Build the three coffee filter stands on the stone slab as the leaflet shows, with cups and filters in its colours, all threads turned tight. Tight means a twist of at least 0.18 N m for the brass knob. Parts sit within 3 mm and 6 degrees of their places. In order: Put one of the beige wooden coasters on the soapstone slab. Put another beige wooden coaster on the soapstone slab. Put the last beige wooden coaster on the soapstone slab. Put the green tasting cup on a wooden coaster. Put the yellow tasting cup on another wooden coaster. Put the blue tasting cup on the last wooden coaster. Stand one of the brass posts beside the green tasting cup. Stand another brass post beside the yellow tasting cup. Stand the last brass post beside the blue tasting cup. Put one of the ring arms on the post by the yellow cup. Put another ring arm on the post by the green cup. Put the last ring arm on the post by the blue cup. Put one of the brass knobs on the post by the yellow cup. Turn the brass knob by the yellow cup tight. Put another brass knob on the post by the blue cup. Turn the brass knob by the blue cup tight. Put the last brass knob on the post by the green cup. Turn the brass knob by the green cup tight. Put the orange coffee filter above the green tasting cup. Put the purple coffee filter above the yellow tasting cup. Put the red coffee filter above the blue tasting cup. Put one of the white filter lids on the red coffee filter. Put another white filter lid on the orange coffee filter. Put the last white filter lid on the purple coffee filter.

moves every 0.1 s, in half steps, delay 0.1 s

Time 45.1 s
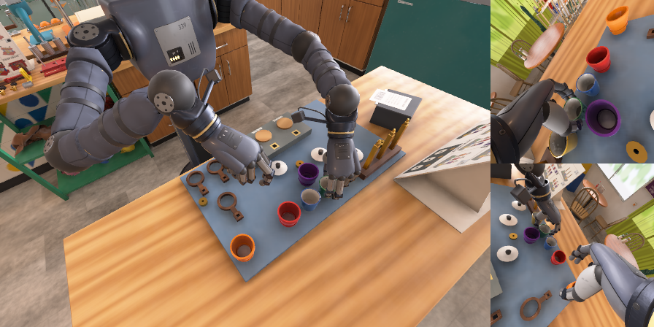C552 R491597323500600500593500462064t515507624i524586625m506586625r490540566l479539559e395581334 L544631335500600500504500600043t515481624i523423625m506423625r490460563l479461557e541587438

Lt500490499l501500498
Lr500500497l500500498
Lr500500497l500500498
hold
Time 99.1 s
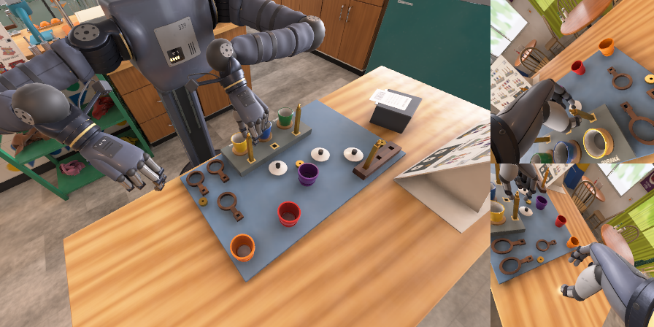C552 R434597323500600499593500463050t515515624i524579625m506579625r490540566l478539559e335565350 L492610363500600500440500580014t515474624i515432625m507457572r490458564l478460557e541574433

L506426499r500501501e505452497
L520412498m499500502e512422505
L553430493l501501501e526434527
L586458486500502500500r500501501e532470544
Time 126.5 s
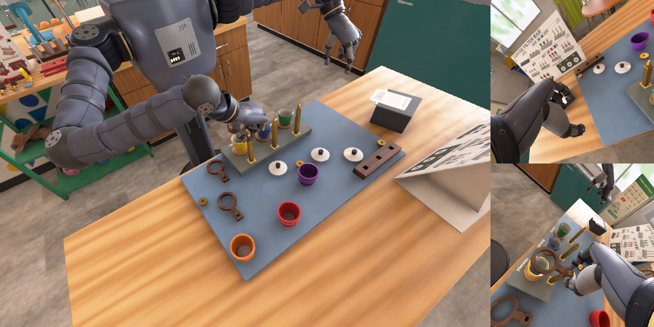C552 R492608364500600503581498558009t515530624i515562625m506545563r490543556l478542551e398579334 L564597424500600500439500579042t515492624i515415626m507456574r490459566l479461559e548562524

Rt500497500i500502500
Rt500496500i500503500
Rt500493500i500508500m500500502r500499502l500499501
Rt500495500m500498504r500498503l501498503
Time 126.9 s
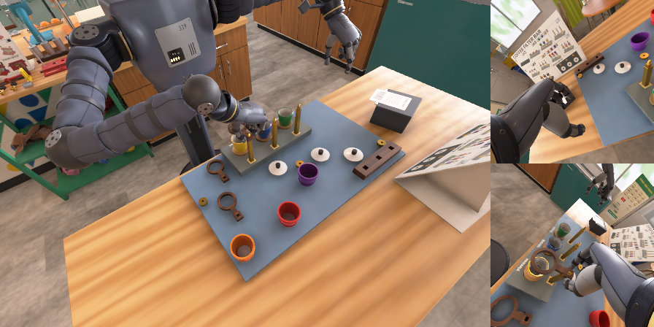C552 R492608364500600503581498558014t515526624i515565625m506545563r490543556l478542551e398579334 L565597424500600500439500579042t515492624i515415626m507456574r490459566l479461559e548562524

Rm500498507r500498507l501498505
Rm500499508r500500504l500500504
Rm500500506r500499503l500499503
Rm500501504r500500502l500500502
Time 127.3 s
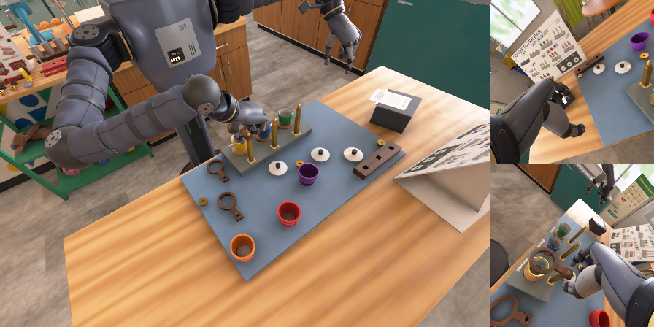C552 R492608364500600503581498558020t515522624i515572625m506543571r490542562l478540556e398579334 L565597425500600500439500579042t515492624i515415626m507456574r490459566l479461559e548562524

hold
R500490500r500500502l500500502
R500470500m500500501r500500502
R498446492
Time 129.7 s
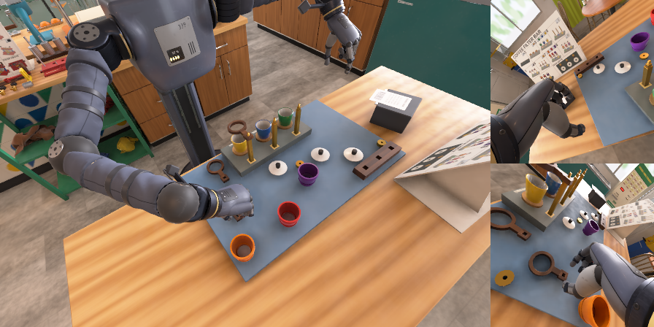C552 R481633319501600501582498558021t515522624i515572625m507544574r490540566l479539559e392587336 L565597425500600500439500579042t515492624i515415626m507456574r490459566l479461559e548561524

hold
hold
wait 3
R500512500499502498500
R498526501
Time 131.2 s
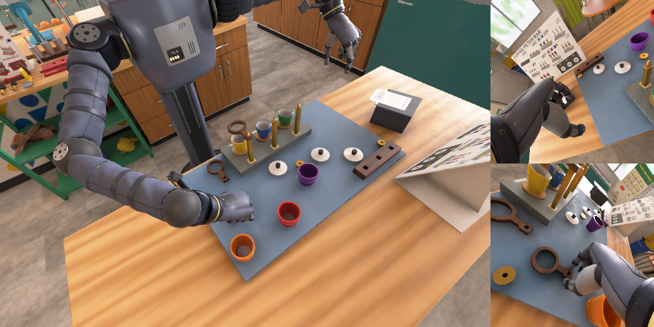C552 R481639319502600501582498557011t515527624i515563625m507544574r490540566l479539559e392590337 L564597425500600500439500579042t515492624i515415626m507456574r490459566l479461559e548561524

Rm500500497r500500497
Rt501516496m500500497r500500497l501501498
Rt501515496m500500497l501501498
Rm500500497r500500497l501501498
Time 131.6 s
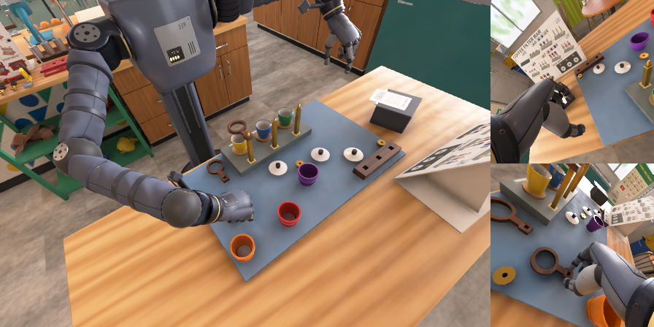C552 R481639319502600501582498557009t515528624i516560625m507544570r490540562l479540556e392590337 L564597425500600500439500579042t515492624i515415626m507456574r490459566l479461559e548561524

Rm500500497r500500497l500500498
hold
Rm500500497r500501498l500500498
hold
Rm500500497r499501498l500501498
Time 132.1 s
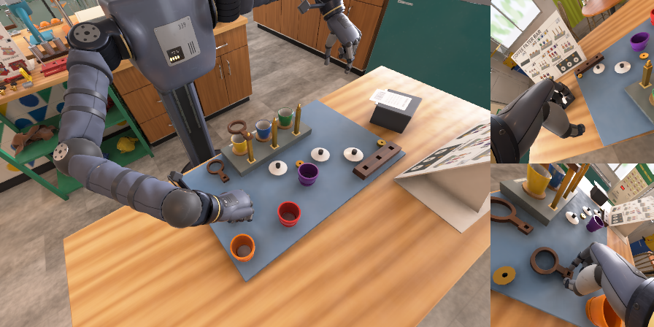C552 R481639319502600501582498557009t515528624i516560625m507544566r491541558l479540553e392590337 L564597425500600500439500579042t515492624i515415626m507456574r490459566l479461559e548561524

hold
hold
Rm500501499r500502499l500501499
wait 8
R501478502e496484493
R501450502
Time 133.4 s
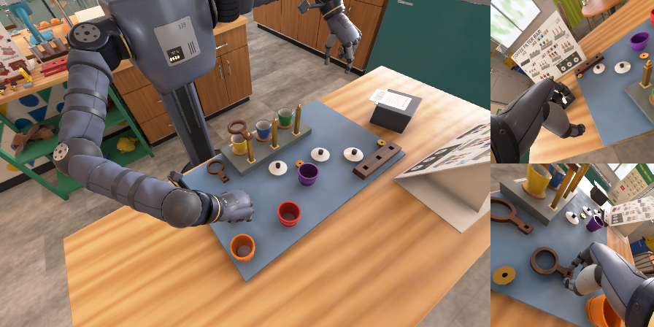C552 R481639319502600501582498557009t515528624i516560625m507545563r490543556l478542551e392590337 L564597425500600500439500579042t515492624i515415626m507456574r490459566l479461559e548561524

R501416502
R502396503
R504386507
R507386512498500501500
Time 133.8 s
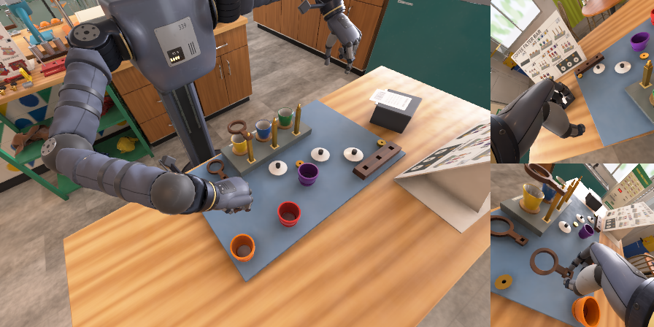C552 R481620320502600501582498557009t515529624i516561625m507545563r490543556l478542551e391580334 L564597425500600500439500579042t515492624i515415626m507456574r490459566l479461559e548562524

R515388523e515444489
R526400538497500502500
R542438563495500503500
R560476586493500504500
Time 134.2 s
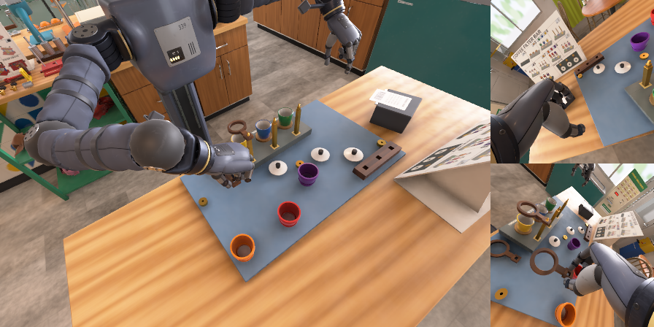C552 R485599324501600499582500557009t515529624i516561625m507545563r490543556l478542551e394572332 L564597424500600500439500579042t515492624i515415626m507456574r490459566l479461559e548562524

R567496595493500504500
R568500597492500502500
R568502597492500502500e564484512
R566500598492500502500
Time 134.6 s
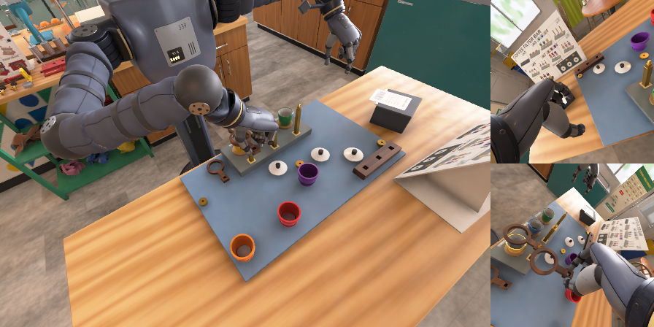C552 R498596344499600493582505557009t515529624i516561625m507545563r490543556l478542551e405570334 L565597424500600500439500579042t515492624i515415626m507456574r490459566l479461559e548562524

R566500598492500502500
R566500598492502502500
R568500597492502502500
R564500595491500500500t503515496
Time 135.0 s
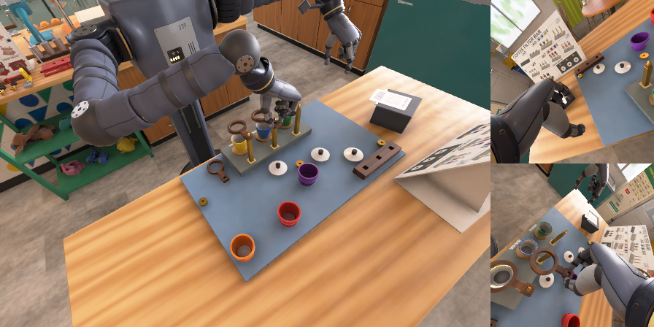C552 R512596365496599487582511556009t515529624i516561625m507545563r490543556l478542551e422566339 L565597424500600500439500579042t515492624i515415626m507456574r490459566l479461559e548562524

R562502589491500500500e576476545
R555506582492500502500
R542510563494500501500
R531514547496500500500
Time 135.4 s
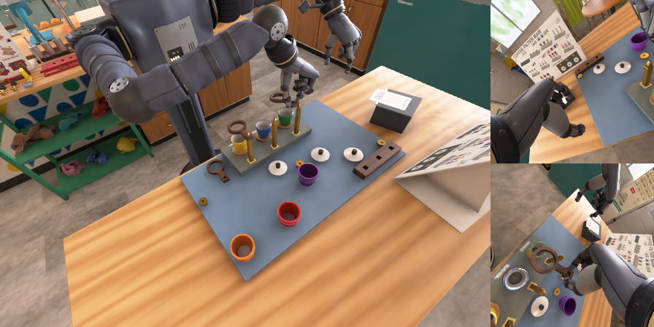C552 R526597385494598480582516555009t516529624i516561625m507545563r490543556l478542551e439561349 L565597425500600500439500579042t515492624i515415626m507456574r490459566l479461559e548562524

R519512526
R508512514e508492507
R503508505e501482502
R500502500e496484497
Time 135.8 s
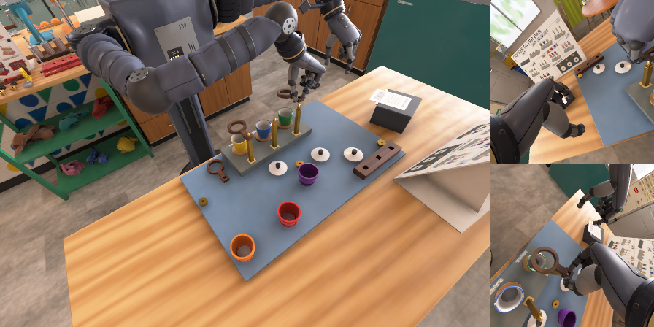C552 R531600392494597478582517554009t516529624i516561625m507545563r490543556l478542551e444561354 L565597425500600500439500579042t515492624i515415626m507456574r490459566l479461559e548561524

hold
R500500500
hold
Rt500514496
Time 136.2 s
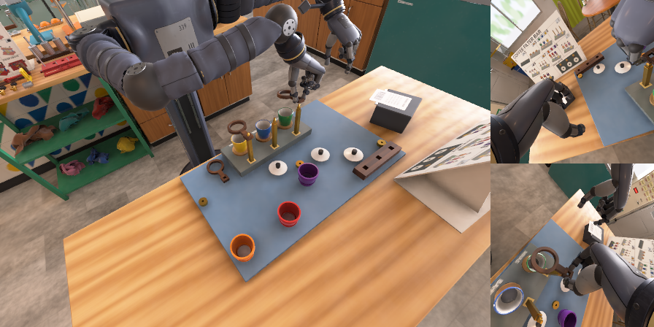C552 R531600392494597478582517554009t516529624i516561625m507545563r490543556l478542551e444559354 L565597425500600500439500579042t515492624i515415626m507456574r490459566l479461559e548562524

hold
hold
hold
hold
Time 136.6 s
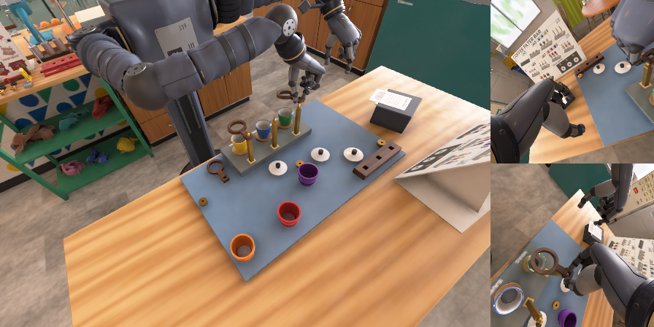C552 R531600392494597478582517554009t515529624i516561625m507545563r490543556l478542551e444559354 L565597425500600500439500579042t515492624i515415626m507456574r490459566l479461559e548562524

hold
R500498500498498501500
R502498499497494502500e502486503
R502500499497494502500e502482503
R500506500e504490503
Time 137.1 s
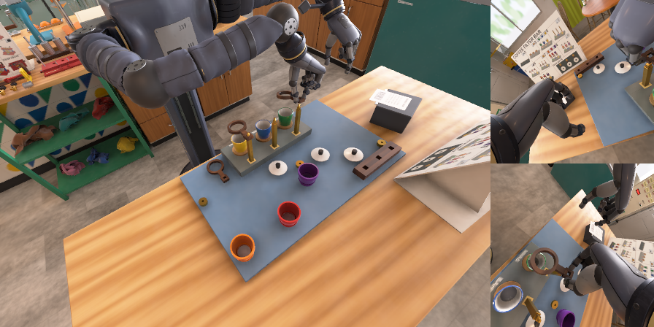C552 R531600392494597477581518556009t515529624i516561625m507545563r490543556l478542551e445558354 L565597424500600500439500579042t515492624i515415626m507456574r490459566l479461559e548562524

R500510500e500496500
R500510500e500496500
R499510498
R500508500
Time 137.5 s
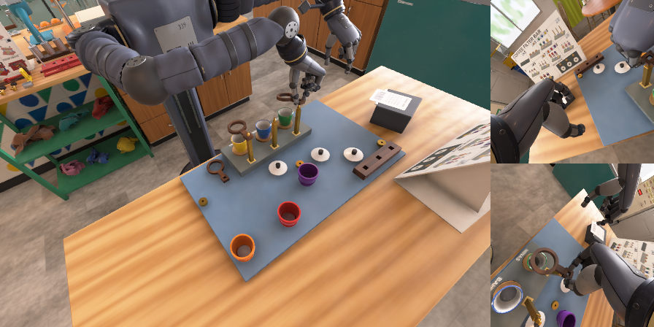C552 R531602392494597476580519557009t515529624i516561625m507545563r490543556l478542551e445556354 L564597425500600500439500579042t515492624i515415626m507456574r490459566l479461559e548561524

R499506503
R500506504
R499508503
R499510503
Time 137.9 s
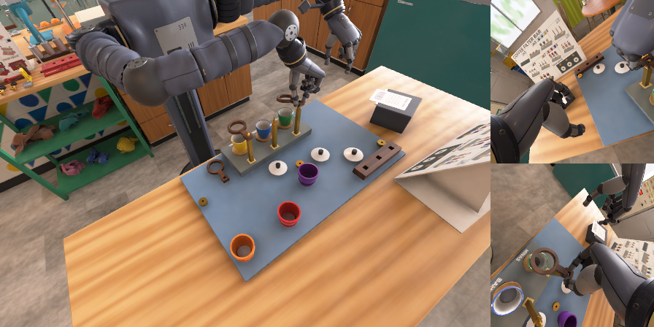C552 R531604392494597476580519557009t515529624i516561625m507545563r490543556l478542551e445557354 L565597425500600500439500579042t515492624i515415626m507456574r490459566l479461559e548562524

R500508500503500501500
R500508496512500498500
R498508492523500496500
R496508489529500495500
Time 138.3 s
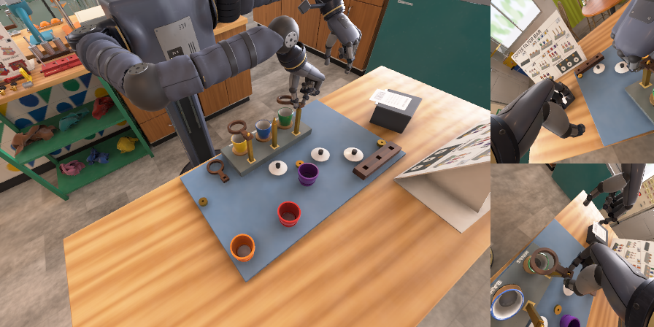C552 R531606392495598482580515558009t515529624i516561625m507545563r490543556l478542551e444559354 L565597425500600500439500579042t515492624i515415626m507456574r490459566l479461559e548562524

R497508486531500494500
R499506489525500495500
R500504496512500498500
R500502500504500500500
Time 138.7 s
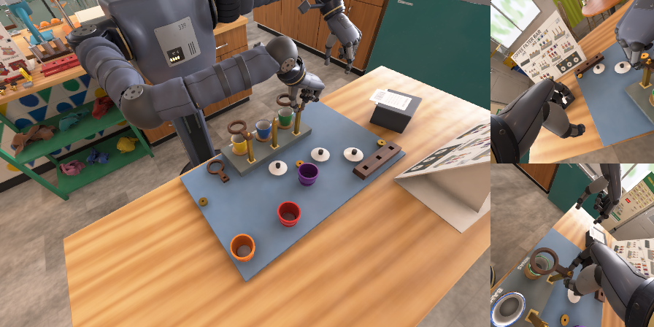C552 R531607391498600502581501559009t515529624i516561625m507545563r490543556l478542551e439568350 L564597424500600500439500579042t515492624i515415626m507456574r490459566l479461559e548562524

hold
Rt503514496
hold
hold
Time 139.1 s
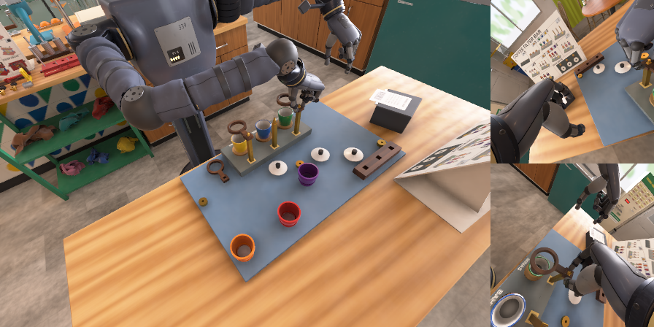C552 R531607391498600503581500559009t516529624i516561625m507545563r490543556l478542551e439569350 L565597425500600500439500579042t515492624i515415626m507456574r490459566l479461559e548562524

hold
Rt501511497i502490497
Rt500504499i500496499
Rt500499500i500501500
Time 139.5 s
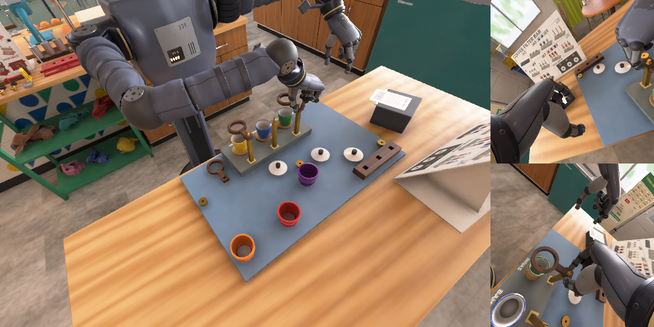C552 R531607391498600503581500559009t516529624i516561625m507545563r490543556l478542551e439569350 L565597425500600500439500579042t515492624i515415626m507456574r490459566l479461559e548562524

Rt500498500i500502500
Rt500497500i500503500
Rt500496500i500504500
Rt500495500i500507500m500500502r500499502l500499501
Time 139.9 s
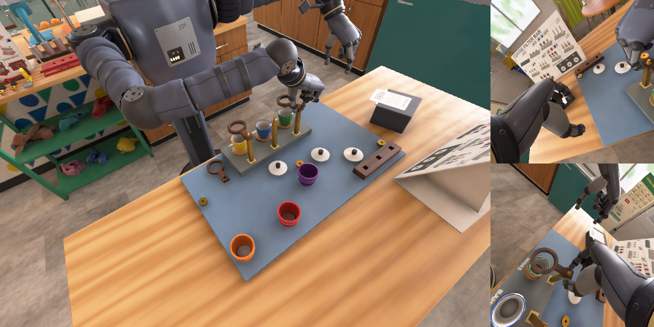C552 R531607391498600503581500559014t516525624i515565625m507545563r490543556l478542551e439569350 L565597425500600500439500579042t515492624i515415626m507456574r490459566l479461559e548562524

Ri500506500m500498507r500498506l501498505
Rt499498500i499505500m500498508r500499505l500498504
Rm499499508r500499503l501498506
Rm499500505r500498503
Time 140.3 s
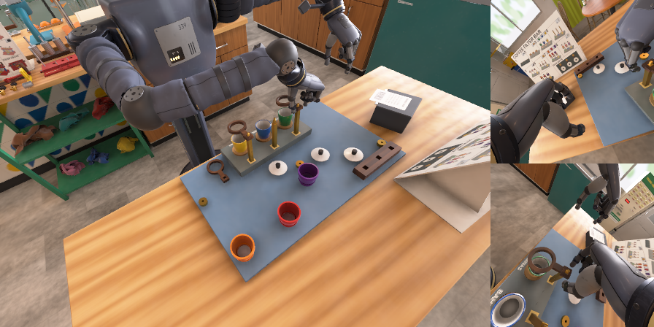C552 R531607391498600503581500559020t516522624i515571625m507543570r490541561l478540555e439569350 L565597425500600500439500579042t515492624i515415626m507456574r490459566l479461559e548562524

Rr500498504l501500504
R498498501t500496500i500503500r500499503l500500502
R498478501t500492500i500507500m500501501r500500502
R498452497t500493500r500501501l500500501 L497500499
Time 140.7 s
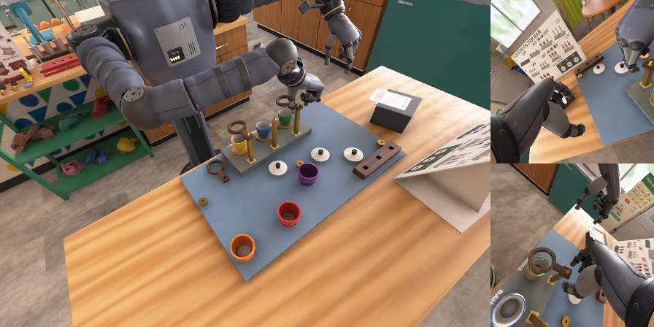C552 R531607391498600503581500559023t515520624i515574625m506543573r490539564l479539559e439569350 L565597424500600500439500579042t515492624i515415626m507456574r490459566l479461559e548562524

R491430480500506500500r500501501 L482500489
R478422457500514500500r500501501e474454478 L463500475
R464444428500524500500e454462466 L438500455
R455476404500530500500e433482457 L418500440500502500500e531514425
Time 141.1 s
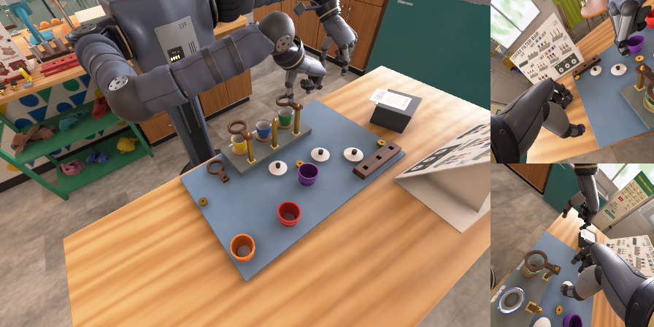C552 R527591382498600502586500551032t515515624i515579625m506544574r490540566l479539560e433559345 L557597419500600500439500579042t515492624i515415626m507456574r490459566l479461559e551563518

R449496393498534501500e426494459 L408502434e533512411
R450500390498534501500e422496463 L408502434
R450502395498534501500e428498469 L408502437500502500500
R450500395498534501500e431496475 L408500437
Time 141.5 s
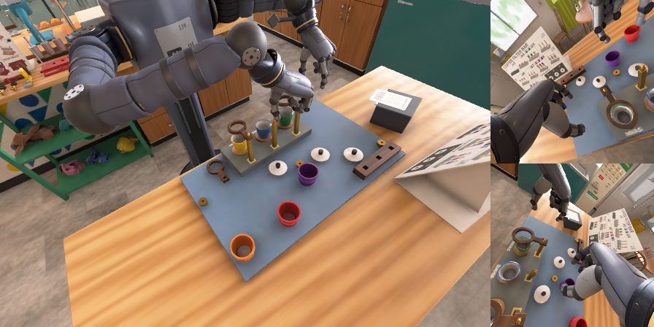C552 R518591361499600502595501530032t515514624i515579625m506544574r490540566l479539560e421559338 L540598407500600500439500580041t515492624i515415626m507456574r490459566l479461559e557566503

R450498395498534501500 L408500434
R449502393498536501500 L407504433500502500500
R449500393497536499500 L407502433
R450500395497534499500 L407502435500502500500e474498372
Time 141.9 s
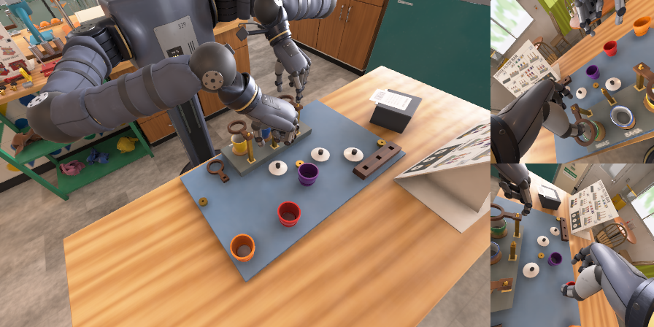C552 R506591335499600501600501500032t515514624i515579625m506544574r490540566l479539560e404558333 L517598390500600500441500580041t515492624i515415626m507456574r490459566l479461559e557568468

R451498397498534501500 L408502437
R451500397498534501500e460492495 L408500437500502500500e455484383
R454504402497532499500e466494496 L407500435e448470391
R458510413499528498500e473500497 L408500434499502498500e444458401
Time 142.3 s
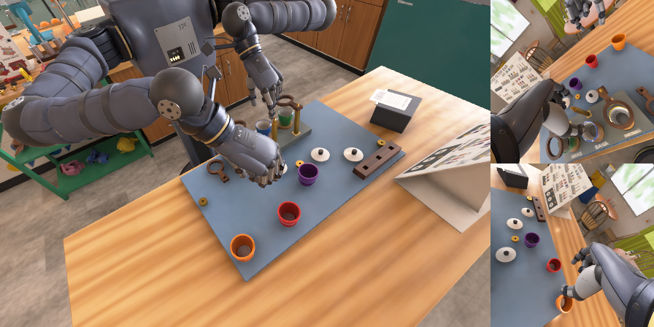C552 R497591315499600500598501478032t515514624i515579625m506544574r490540566l479539560e397558332 L500598378500600500441500581041t515492624i515415626m507456574r490459566l479461559e551567448

R469516433500522500500e486504499 L409502436e438458409
R477520451498516501500 L410504438498502501500e431462417
R487518473497510499500 L414516440e429470427
R493514488 L421534445498502501500e434490439
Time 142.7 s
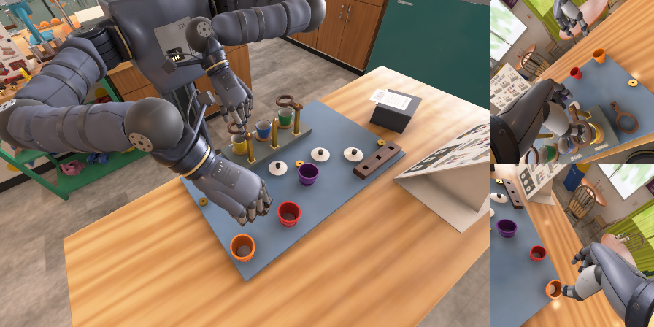C552 R490595301500600500593500463032t515514624i515579625m506544574r490540566l479539560e392558331 L480599363501600500442501582041t515492624i515415626m507456574r490459566l479461559e537558427

R498510497 L442566462e451526457
R501504497e498498501 L466592476e467550475
R503502501e503500498 L483602486e484556488
Re500506500 L490596494e488562495
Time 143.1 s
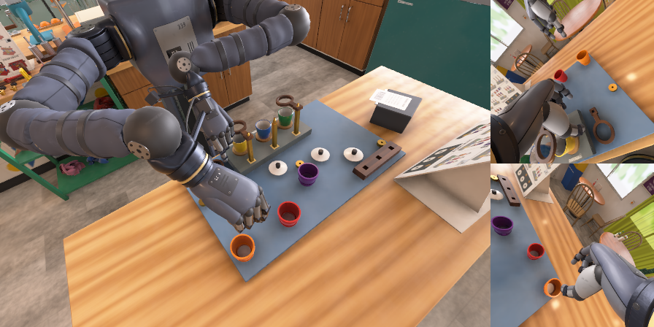C552 R490597300500600500593500463032t515514624i515579625m506544574r490540566l479539560e391559331 L469615355501600500443501582041t515492625i515415626m507456574r490459566l479461559e526561416

L494576497e491560500
L497560499e495544503
L498540501
L498524501
